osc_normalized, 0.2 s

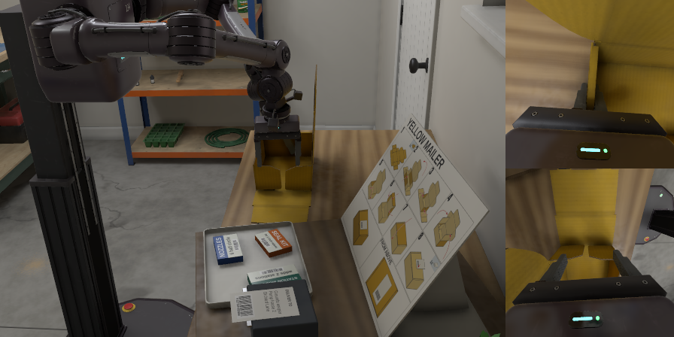R 510 -24 99, 0 5 -100, -100 -8 0, 88. L 531 212 28, 42 1 -91, 0 -100 -1, 10. Base. Camera 640 -1331 728, -14 89 -44, 99 12 -5

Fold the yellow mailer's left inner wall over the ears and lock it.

[-0.005, -0.159, 0.026, -0.014, -0.007, 0.344, -0.18, -0.007, 0.042, 0.005, 0.000, 0.000, 0.000, 0.84, 0.000, 0.000, 0.000]
